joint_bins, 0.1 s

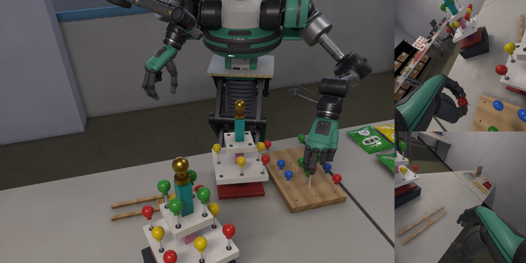R joints 132 44 -118 112 77 -87 111, 506 -188 323, 6 6 -100, 70 -71 0, 45, tips 15 17 125, 23 77 125, 7 77 125, -10 41 66, -22 39 59. L joints 48 43 -35 89 49 -70 8, 601 254 166, 1 3 -100, -96 29 0, 17, tips 15 -30 124, 24 -60 126, 6 -64 125, -10 -41 58, -21 -40 53. Torso joints 292. Base. Camera 1322 111 754, -80 -20 -56, -21 98 -6

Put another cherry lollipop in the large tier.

128 128 128 128 128 128 128 120 128 128 128 128 128 128 128 128 128 128 128 128 128 128 128 136 115 123 120 114 122 143 6 128 128 128 128 128 128 128 128 128 128 127 127 128 127 127 128 128 128 128
